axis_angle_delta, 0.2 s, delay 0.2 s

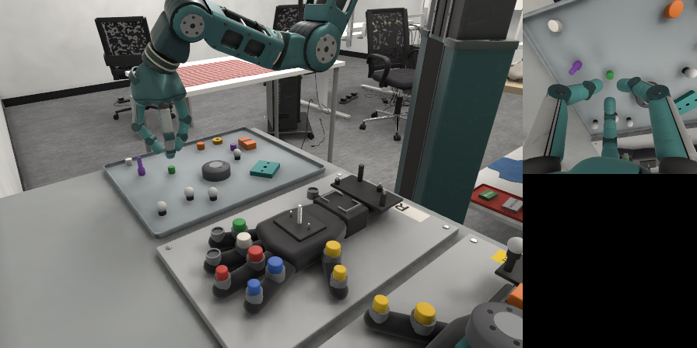R 472 248 64, -1 0 -100, -100 2 1, 24, tips 0 -20 152, 18 10 153, -17 10 152. Base. Camera 211 845 332, 12 -88 -47, -99 -12 -3

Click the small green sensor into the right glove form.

position: 0.2 -0.5 -0.2; rotation: -0.75 -0.29 -0.60 0.5; thumb: 0.0 0.1 0.0; index: 0.0 0.0 0.0; middle: 0.0 0.0 0.0
base: 0.0 0.0 0.0
